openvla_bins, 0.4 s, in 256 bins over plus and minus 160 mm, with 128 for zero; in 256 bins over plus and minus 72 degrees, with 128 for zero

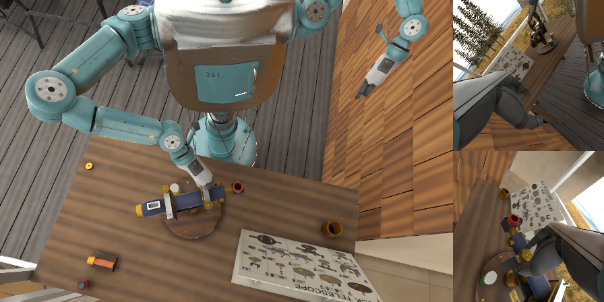R -76 92 911, -3 34 94, 65 72 -24, 23, tips 15 20 125, 15 73 125, 6 43 74. L 461 -209 958, -2 35 94, 56 -77 30, 33, tips 15 -14 124, 15 -80 125, 6 -44 74. Base. Camera 1122, 2 -34 -94

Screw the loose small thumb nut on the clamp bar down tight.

128 128 128 128 120 104 59 128 128 128 128 128 128 128 128 128 128 128 128 128 128 128 89 128 128 128 128 128 128 128 128 128 128 128 128
